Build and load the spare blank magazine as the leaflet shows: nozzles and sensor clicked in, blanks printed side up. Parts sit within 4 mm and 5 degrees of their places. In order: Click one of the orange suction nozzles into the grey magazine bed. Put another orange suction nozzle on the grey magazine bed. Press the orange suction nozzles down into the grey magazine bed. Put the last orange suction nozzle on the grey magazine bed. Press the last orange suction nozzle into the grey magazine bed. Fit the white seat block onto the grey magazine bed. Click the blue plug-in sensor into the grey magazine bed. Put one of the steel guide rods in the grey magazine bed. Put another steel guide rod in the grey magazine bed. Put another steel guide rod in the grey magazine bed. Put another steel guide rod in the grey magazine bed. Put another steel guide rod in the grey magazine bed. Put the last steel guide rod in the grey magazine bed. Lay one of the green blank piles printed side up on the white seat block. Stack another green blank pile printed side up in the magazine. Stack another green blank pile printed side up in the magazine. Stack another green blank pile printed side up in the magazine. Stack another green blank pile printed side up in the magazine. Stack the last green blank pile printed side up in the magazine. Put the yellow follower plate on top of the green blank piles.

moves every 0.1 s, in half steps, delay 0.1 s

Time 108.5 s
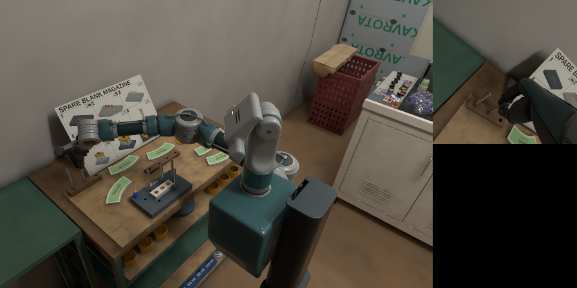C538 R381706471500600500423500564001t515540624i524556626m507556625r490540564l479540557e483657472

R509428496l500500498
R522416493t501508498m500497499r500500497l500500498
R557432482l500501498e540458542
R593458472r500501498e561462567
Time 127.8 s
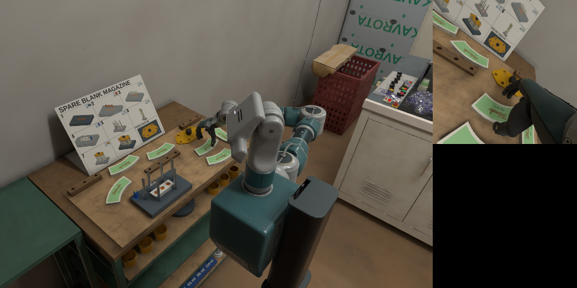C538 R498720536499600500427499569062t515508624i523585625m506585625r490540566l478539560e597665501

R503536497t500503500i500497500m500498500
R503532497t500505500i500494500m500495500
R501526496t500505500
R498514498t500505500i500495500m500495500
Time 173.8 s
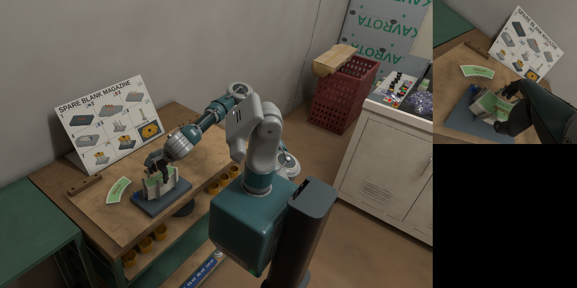C538 R456703460500600501432499573057t514511624i524583625m506583626r490542558l478541553e527646505

R449440509500478500500r500498504l501499504e502474492
R421478513500468500500i500502500
R408510516500462500500l500500502
R406528516500462500500r500500502l500500501
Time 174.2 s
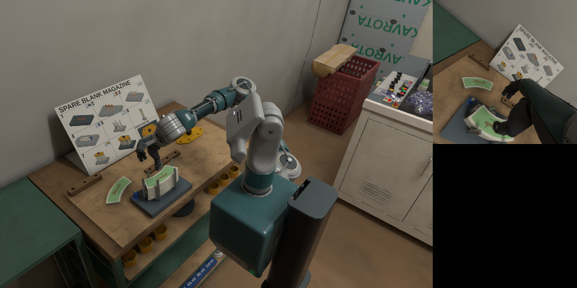C538 R443691463500600500420500560060t515509624i524585625m506585626r490539564l479539558e525643504

R408542516500462500500
R411554515500462502500r500501501
R415566514500464502500r500501501e463548492
R423576513500468502500e463548490
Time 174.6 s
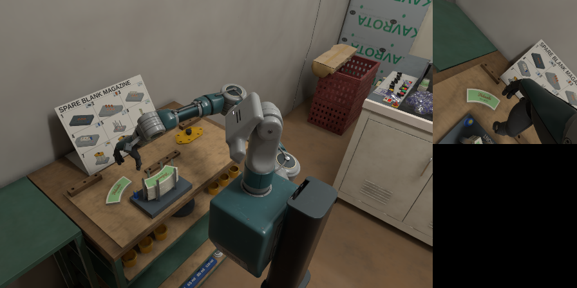C538 R426698466501600500408501540061t515509624i524585625m506585626r490540565l479539559e519649503

R447580508500478502500e471548491
R473578502500488502500
R492562498
R498542498
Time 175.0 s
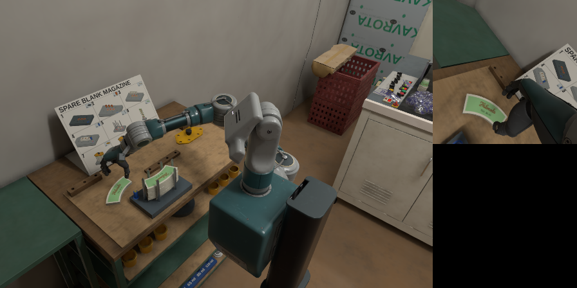C538 R415714468500600499403500524061t515509624i524585625m506585626r490540566l479539559e513658501

R501522496
R501508496
hold
hold
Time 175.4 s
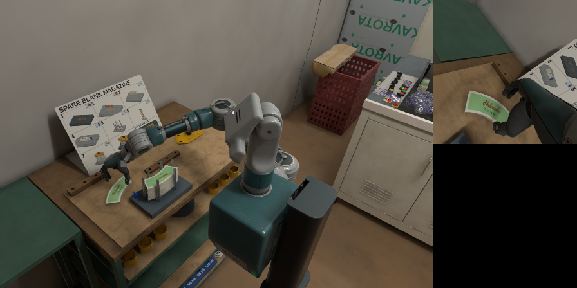C538 R414719468500600499403500523061t515509624i524585625m506585626r490540566l479539559e513662501

hold
R500512498
R498524498502498498500
R498534500
R498536500t500503500i500497500m500497500
R500534498t500505500i500495500m500495500
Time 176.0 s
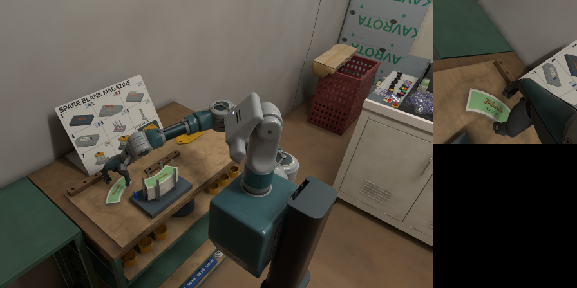C538 R414724469500600500403500523061t515509624i524585625m506585626r490540566l479539559e512664501

R500526498t500505500i500495500m500495500e495512497
R500514498t500505500i500495500m500494499e495504497
Rt500504500i500495500m500494499
R501502496t500504500i500495500m500495500
